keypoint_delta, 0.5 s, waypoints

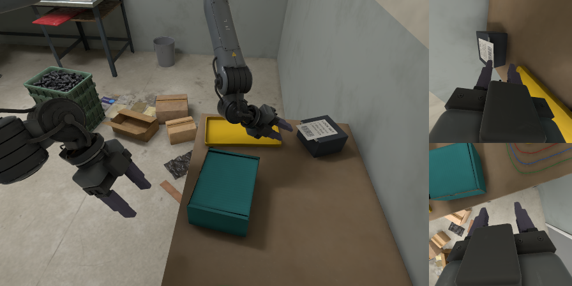R -160 456 301, 45 88 -12, -25 0 -97, 59. L 222 551 612, 81 56 17, -56 83 -2, 36. Base. Camera 651, 0 70 71, 100 -1 0

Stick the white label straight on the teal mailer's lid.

R500500500 L530532500533456523507443533
